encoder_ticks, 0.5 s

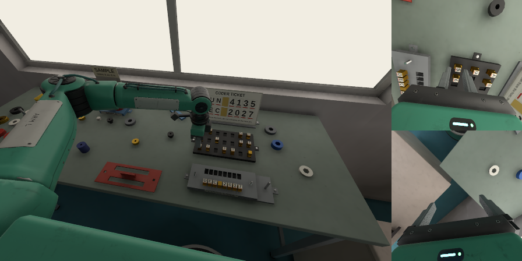R joints 99 91 -83 110 -85 106 -124, 429 -549 231, -1 -1 -100, 58 81 -1, 110. L joints 89 28 -98 102 88 -82 -16, 554 69 65, -1 0 -100, 100 -1 -1, 30. Torso joints 627. Base. Camera 134 12 569, 69 12 -72, 17 -99 0
3176,3080,1105,3302,1084,3249,635,110,3061,2364,932,3206,3046,1120,1861,30,627,0,0,2048

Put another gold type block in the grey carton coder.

3176,3081,1105,3302,1085,3249,635,110,3046,2359,907,3194,3024,1150,1858,30,627,0,0,2048
